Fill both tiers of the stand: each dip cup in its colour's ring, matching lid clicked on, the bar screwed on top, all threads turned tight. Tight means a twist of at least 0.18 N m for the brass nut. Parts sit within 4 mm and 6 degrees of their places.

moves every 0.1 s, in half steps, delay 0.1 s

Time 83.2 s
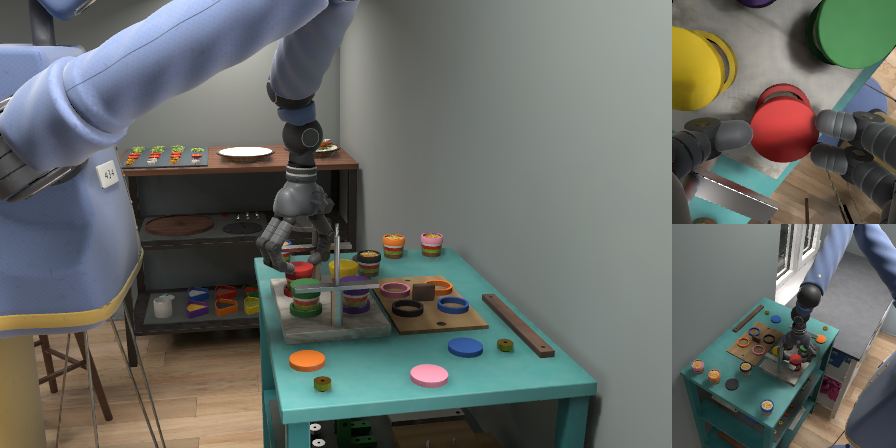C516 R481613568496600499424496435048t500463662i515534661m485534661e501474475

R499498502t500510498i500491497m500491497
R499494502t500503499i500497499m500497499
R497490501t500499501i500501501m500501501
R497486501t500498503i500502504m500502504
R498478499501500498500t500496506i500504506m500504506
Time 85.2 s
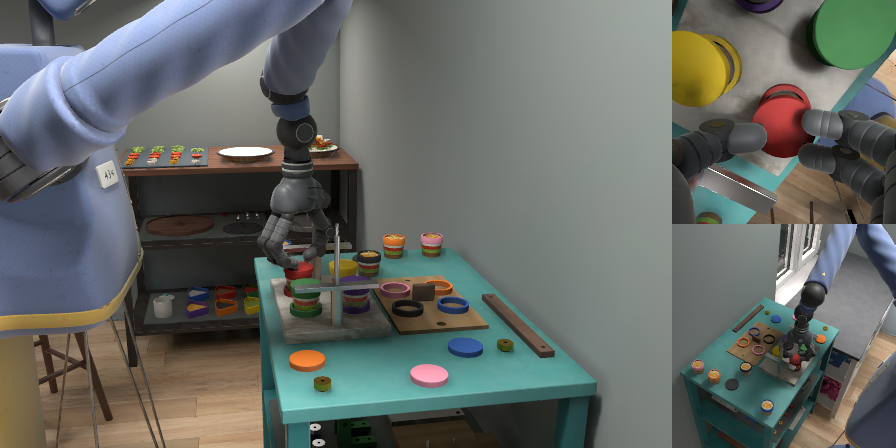C516 R481611568500600501424500435027t500475658i515524660m485524660e500474474

R499516502e506510502
R499520502
R497526501
R497532501t500500502i500500502m500500502
Ri500500503m500500503
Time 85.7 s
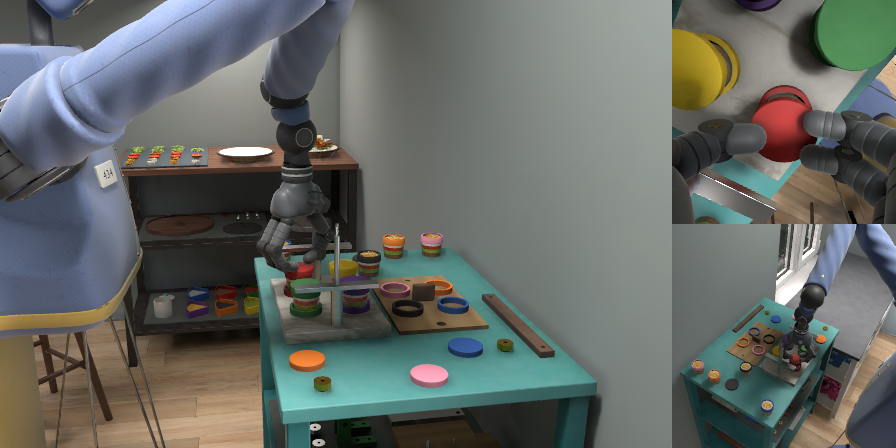C516 R481613568500600501424501435028t500474656i515524657m485524657e501474474

Rt500500504i500500504m500500504
Ri500500505m500500505
Rt500500505
R497528501i500500505m500500505
R497516501t500500505i500500505m500500505
R497496501i500500505m500500505
R497466501e484478486
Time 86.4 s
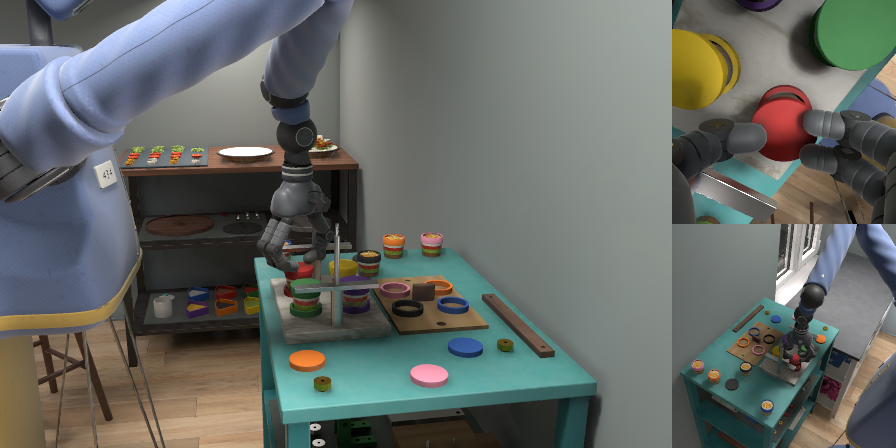C516 R481612568500600501424500435026t500475659i515524660m485524660e500474474

R497438501e472460478
R496434501t500500498i500500498m500500498e470460475
R495450502t500500497i500500497m500500497
R497474501
hold
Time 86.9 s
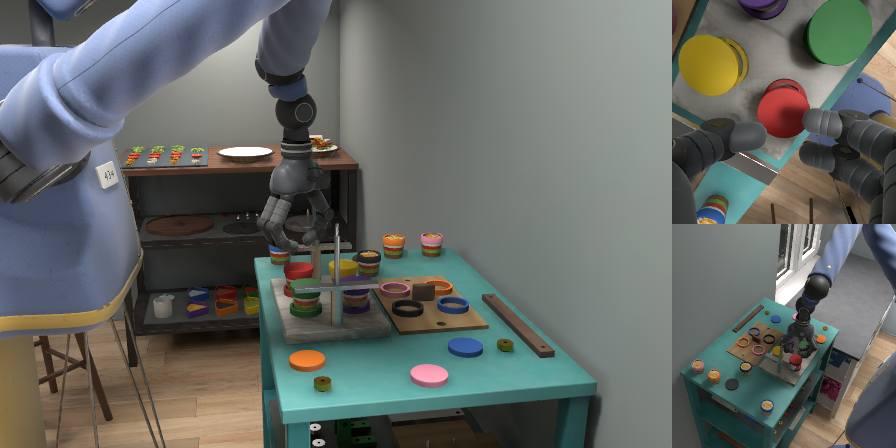C516 R481599568500600501424501435027t500475659i515524661m485524661e494465470

hold
hold
hold
Rt500492508i500508507m500508507
Rt500473518i500528517m500528517
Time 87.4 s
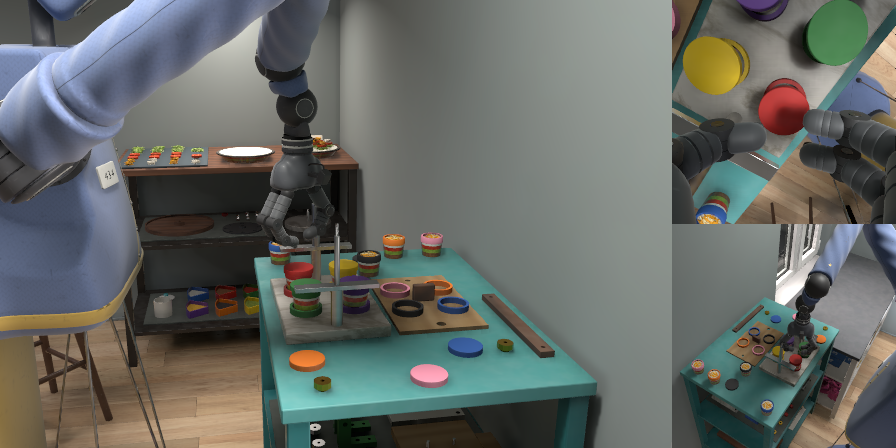C516 R481599568500600501424500435028t500474659i515524661m485524661e494465470

Rt500455519i500551518m500551518
Rt500447509i500555509m500555509
Rt500460501
Ri500517498
Rt500492498i500506499m500506499
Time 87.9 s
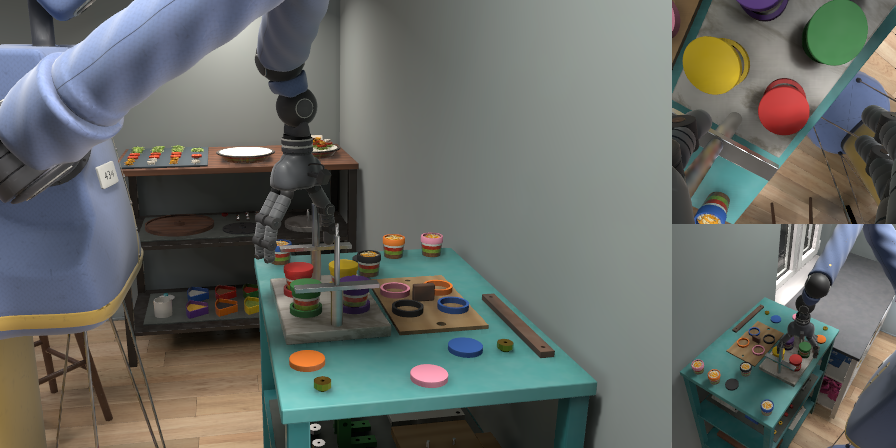C516 R481599568500600501424500435152t500412678i515587679m485587679e494465470

hold
R497496503t500503499i500496500m500496500
R497482503t500511500i500488500m500488500
R504466501500498500500t500511500i500489500m500489500
R529462501500492500500t500510499i500490499m500490499
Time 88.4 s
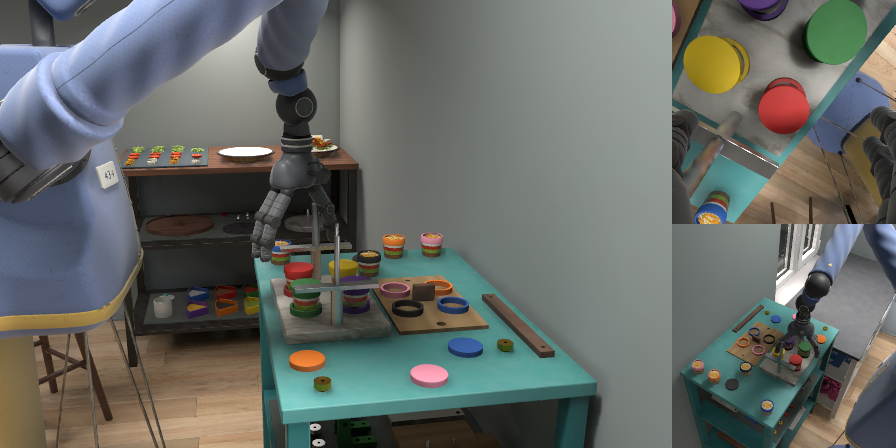C516 R481597568500600501424500435143t500416677i515581679m485581679e492463469

R556468502500482500500t500507499i500490499m500490499e489490483
R573482502500474500500t500506500i500489500m500489500e495498490
R579494504500468500500t500506500i500488500m500488500e502506494
R575504502498466499500t500507500i500488500m500488500e506510500
R571504501499464497500t500508500i500488500m500488500e507510504
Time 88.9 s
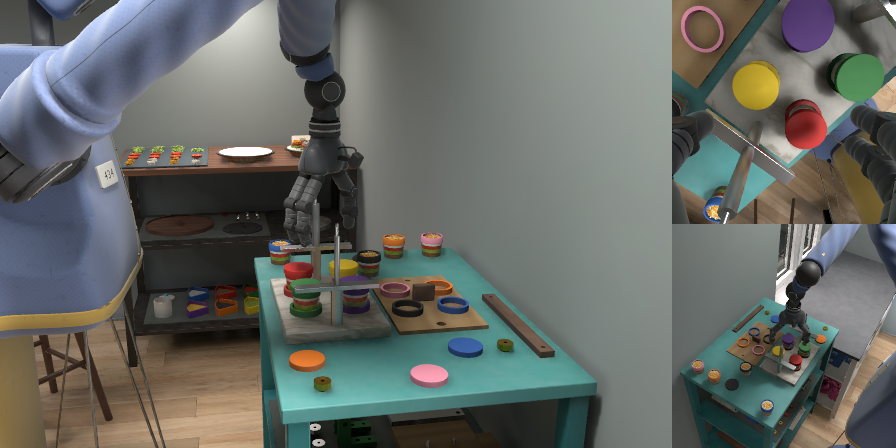C516 R499592568499600501440500420114t500428677i515565678m485565678e491463467

R567508502501464498500t500508500i500488500m500488500e509510505
R564510503501464498500t500508500i500488500m500488500
R563514502501466498500t500509500i500488500m500488500
R561518502501466498500t500509500i500488500m500488500
R560522504499466497500t500510500i500488500m500488500
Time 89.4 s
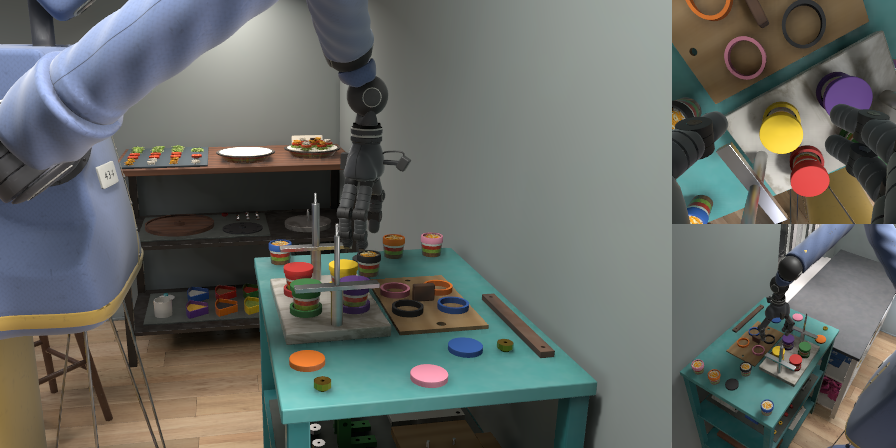C516 R517595568499600501470501405084t500441677i515547678m485547678e494466470

R560526504499464497500t500509500i500488500m500488500e515512524
R560530504501464498500t500511500i500488500m500488500e515514524
R559534501501466498500t500512500i500488500m500488500
R559538501501468498500t500512500i500489500m500489500
R556538502501470498500t500512500i500495500m500495500
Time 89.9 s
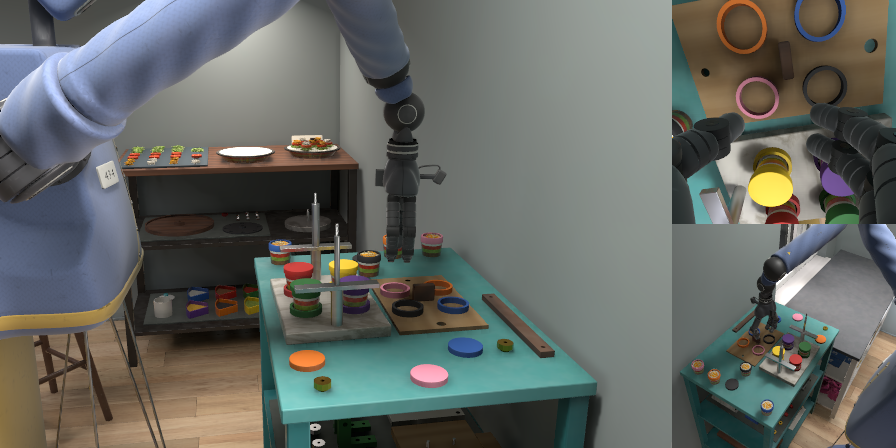C516 R534604569499600500502500400049t500457677i515529678m485529678e498470477

R546532503500476500500t500512500i500496500m500496500
R531522502501484498500t500513500
R515510501t500504499i500495499m500495499
Rt500503500i500499500m500499500
Rt500503500m500501500
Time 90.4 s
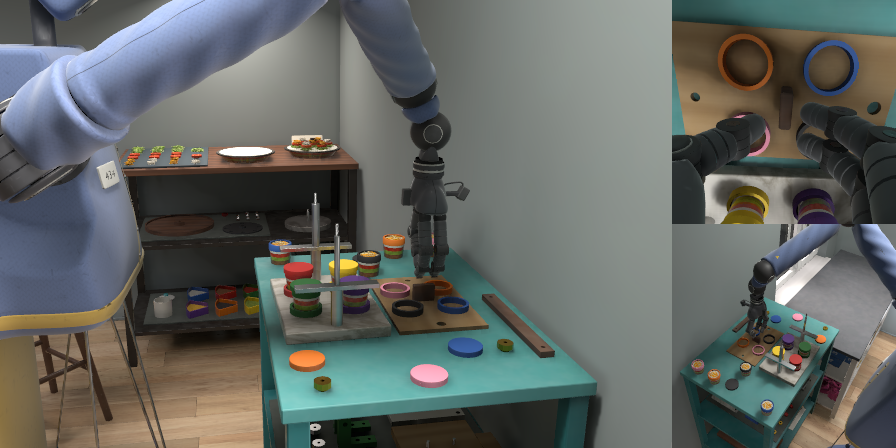C516 R544611569499600501518501402028t500472677i515522678m485522678e501473479

Ri500502500
R499500504t500502500m500501500
R499514502i500501500
R499530502
R499540502499500497500
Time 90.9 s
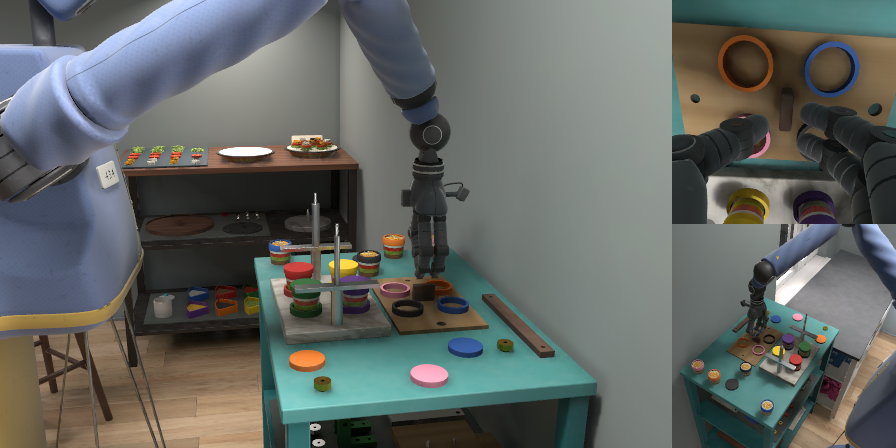C516 R544613569499600501518501402026t500475677i515523678m485523678e502476480

R497540501t500504500i500496500m500496500e514524509
R497532501t500505500m500495500e511520506
R497520501t500505500i500495500e509516503
R497508501t500505500i500495500m500495500
R497502501t500505500i500495500m500495500
